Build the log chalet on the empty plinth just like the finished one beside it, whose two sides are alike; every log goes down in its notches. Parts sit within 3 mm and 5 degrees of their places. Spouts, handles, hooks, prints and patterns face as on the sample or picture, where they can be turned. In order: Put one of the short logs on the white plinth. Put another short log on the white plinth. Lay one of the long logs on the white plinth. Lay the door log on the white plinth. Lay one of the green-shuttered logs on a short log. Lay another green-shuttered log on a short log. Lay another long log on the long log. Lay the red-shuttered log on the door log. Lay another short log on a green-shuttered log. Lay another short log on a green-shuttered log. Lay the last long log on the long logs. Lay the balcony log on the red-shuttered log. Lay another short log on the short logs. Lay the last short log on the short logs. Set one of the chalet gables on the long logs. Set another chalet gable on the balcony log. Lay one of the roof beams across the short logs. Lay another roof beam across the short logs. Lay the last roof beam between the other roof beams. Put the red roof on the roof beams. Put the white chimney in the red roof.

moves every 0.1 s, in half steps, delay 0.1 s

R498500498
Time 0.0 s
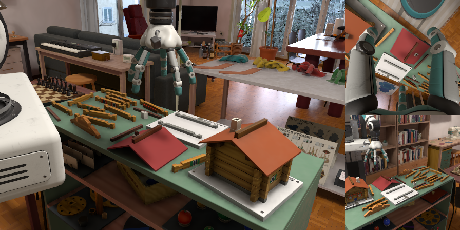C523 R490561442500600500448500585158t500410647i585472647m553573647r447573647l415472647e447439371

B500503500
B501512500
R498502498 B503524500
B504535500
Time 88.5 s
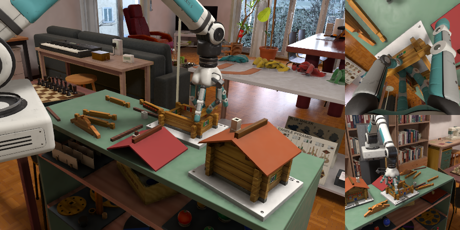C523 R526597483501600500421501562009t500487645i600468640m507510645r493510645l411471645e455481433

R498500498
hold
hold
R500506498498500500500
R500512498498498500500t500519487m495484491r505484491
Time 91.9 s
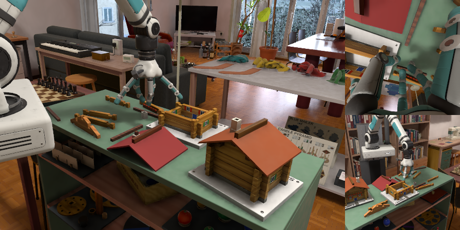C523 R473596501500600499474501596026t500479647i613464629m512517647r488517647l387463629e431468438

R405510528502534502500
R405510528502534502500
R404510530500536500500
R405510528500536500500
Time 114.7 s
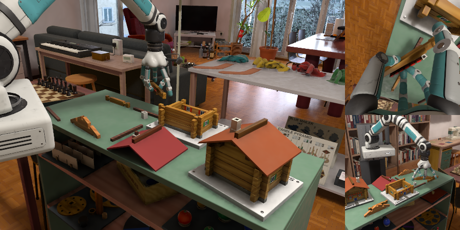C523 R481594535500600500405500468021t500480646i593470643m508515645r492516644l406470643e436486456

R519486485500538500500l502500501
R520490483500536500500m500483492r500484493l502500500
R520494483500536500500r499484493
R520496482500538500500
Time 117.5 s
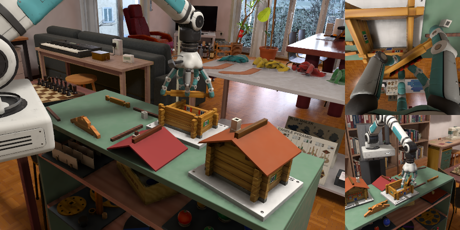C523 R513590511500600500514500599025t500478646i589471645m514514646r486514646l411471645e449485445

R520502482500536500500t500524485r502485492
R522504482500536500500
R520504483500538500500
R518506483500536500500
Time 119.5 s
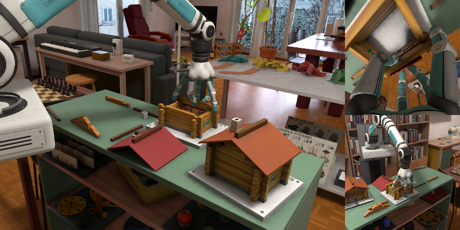C523 R522598506501600500564499577025t500479646i589471645m513515646r487515646l411471645e455490444

R501506496t500499500m501500500r499500500
Rm501500500r499500500
Rt500499500m501500500r499500500
Rm501500500r499501500
Rt500498500i503499499m503503500r497503500l497499499
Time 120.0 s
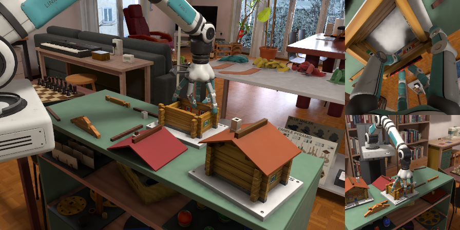C523 R522599506501600500564499577029t500476647i589471645m514516646r486517646l411471645e455490444

Rt500494500i510497495m504507500r496506500l490497495
Rt500494499i513495492m504507500l487496493
Rt500497500i512496492m502505500r498504500l487496492
R498498498i510496492m500502500r500502500l488496492
R498486498i511497491l490497492
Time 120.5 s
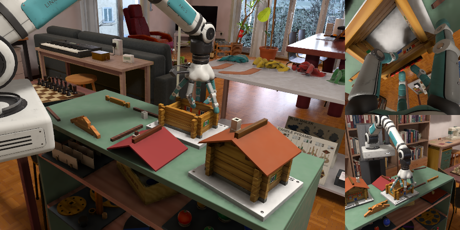C523 R522599505501600500564499577042t500471646i602467638m518523646r483522646l398467638e455490444

R496470499i509497493l491498493
R487450504l494498495
R471440513t500502500i503499497r501499500
R446458528t500505500m497497500r503497500
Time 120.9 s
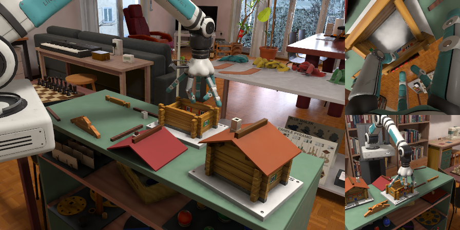C523 R521593506501600500564499577042t500471647i612464630m517523646r483523646l388464630e453487443

R420490541t500505500
R411514550t500505500r503496500
R411522550t500504500m498497500r502496500
R413526548502498502500t500503500m498497500r502497500
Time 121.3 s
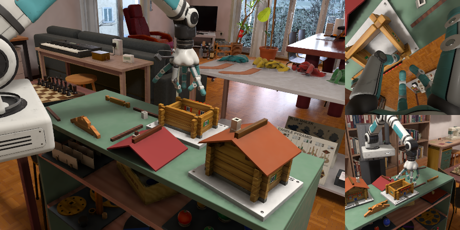C523 R506588515501600500564499577033t500476647i612464629m515521646r486520646l387463629e445482446

R413526546m498497500
R411528546t500504498i499500501m498498499r502497499
R411526548t500501500i501500500m500499500r501499500
R411526548m499499500
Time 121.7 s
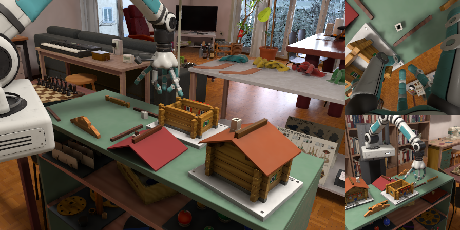C523 R485595528501600500563500578025t500481646i612464629m513518646r488517646l387463629e436483453

R411526548500498500500
R411526548t500499500
R413526548i499500501
R413526548
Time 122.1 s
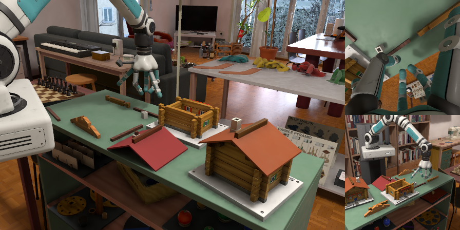C523 R468600538501600500562500578025t500480647i614463629m512517646r488516646l387463629e431485458

R413524548
R418524545502498502500
R427524539
R443520530
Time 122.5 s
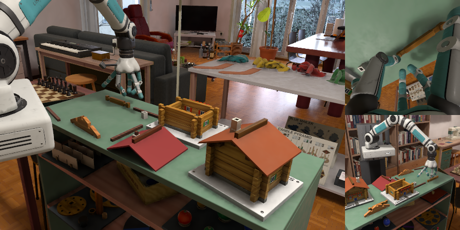C523 R449605549500600500562500578025t500479646i613463629m512517646r488516646l387463629e423491465

R457516522
R471512513
R482512507
hold
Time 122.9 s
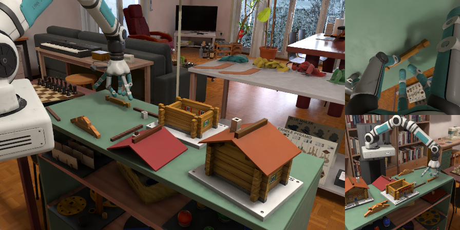C523 R440609554500600500562500579025t500479646i613463629m512517646r488516646l387463629e419495469

hold
hold
R498514498
R498526498
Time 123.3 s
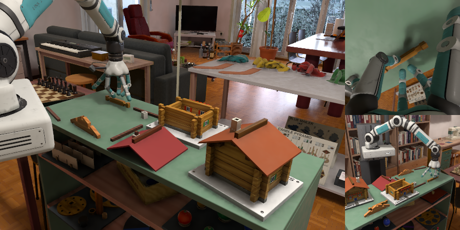C523 R439610555500600500562500579025t500479646i613463629m512517646r488516646l387463629e419495470

R498528498
R500522498t500501500m500499500r501499500
R500514498t500504500m498497500r503496500
R501508496
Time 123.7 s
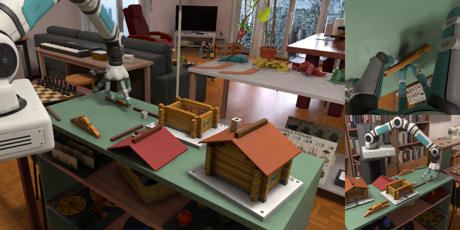C523 R439615555500600500562500579025t500479646i613463629m512517646r488516646l387463629e419498471

Rt500505500m498497500r503496500
R498500498t500505500m497496500r503496500
hold
Rt500499500m497496500r500499500
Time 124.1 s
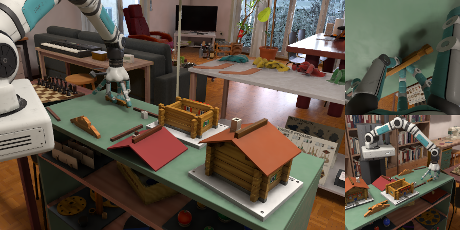C523 R439616555500600500562500579016t500485647i613463629m510513646r491512647l387463629e419499471

R500498498t500506497m498497498r503495497
R501484496t500514491i497501503m494491493r507489492l503501503
R501466496t500520487i493502506m492488490r510486489l507502506
R499438496t500517489i493502506m493489492r509487491l507503506
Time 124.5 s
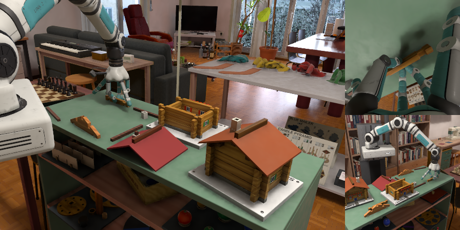C523 R439615555500600500562500579011t500486646i612464630m508511646r493511646l388463630e419498471

R504418493500502500500t500517489i493502506m493488492r508486491l507502506
R520410480500510500500t500519488i494502505m492487491r508485490l506502505
R541418465500520500500i494502505l506502505
R557444450500530500500
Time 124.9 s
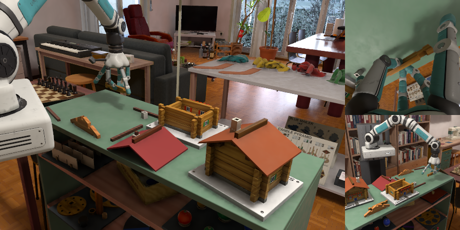C523 R442596552500600501566500575009t500487645i604466637m507511645r494511646l396466637e419486463

R567472442498536500500m493487491
R571488441498538500500
R573494441500538500500
R573496439500538500500
